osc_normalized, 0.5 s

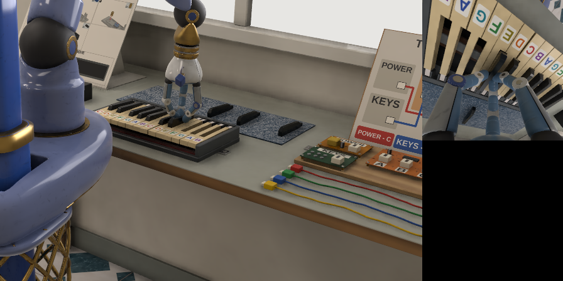R 376 -165 58, 0 5 -100, 25 97 5, 4, tips 0 -17 146, 5 5 146, -5 5 146. Base. Camera -1140 -750 611, 89 29 -35, 33 -94 5

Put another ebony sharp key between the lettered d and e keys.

[0.000, 0.000, -0.008, 0.000, 0.000, 0.000, 0.98, 0.000, -0.147, 0.084, 0.159, 0.100, 0.139, -0.165, 0.107, 0.139, 0.000, 0.000, 0.000]
